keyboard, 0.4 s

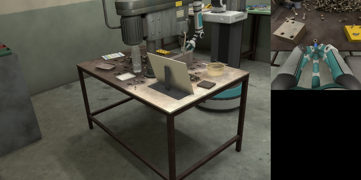R 383 715 2245, -69 51 -52, -2 70 72, 7, tips 0 -13 145, 13 -4 147, 8 9 146, -5 7 146, -10 -4 147. Base. Camera 728, -4 42 91, 100 9 0

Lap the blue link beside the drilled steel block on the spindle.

> d5 r38 s11 i1 l1 x7 index -1 1 -1 middle -1 2 1
